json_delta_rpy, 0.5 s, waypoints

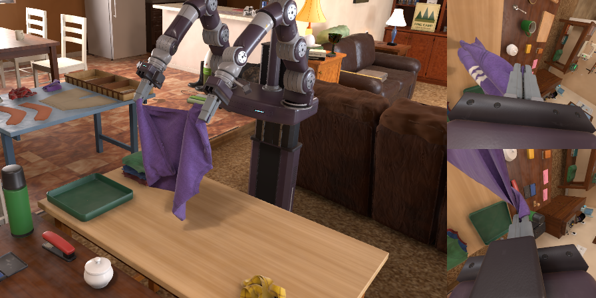R 624 -137 1254, 66 2 -75, 75 1 66, 3. L 623 159 1262, 66 1 -75, 75 0 66, 7. Base. Camera 1603 943 1711, -74 -53 -40, -60 80 5

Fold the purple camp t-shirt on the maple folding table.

{"right": {"position": {"x": 90.6, "y": 0.4, "z": -8.3}, "rotation": {"roll": 0.0, "pitch": -3.5, "yaw": -0.1}}, "left": {"position": {"x": 90.0, "y": 1.1, "z": -7.8}, "rotation": {"roll": -0.1, "pitch": -3.6, "yaw": 0.5}, "grip": 0.04}}
